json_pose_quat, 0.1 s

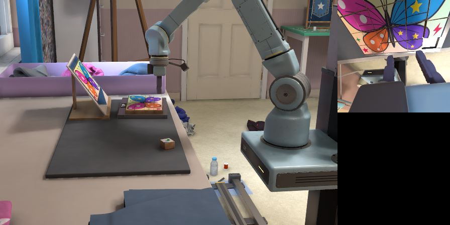R 466 -204 84, 2 14 -99, -6 -99 -14, 44. Camera 625 1346 482, -12 -95 -30, -99 12 1
{"arm": {"position": [0.466, -0.204, 0.084], "rotation": [0.071, -0.997, 0.032, -0.007], "gripper": 0.044}}

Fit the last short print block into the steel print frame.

{"arm": {"position": [0.467, -0.144, 0.091], "rotation": [0.060, -0.998, -0.002, -0.002]}}
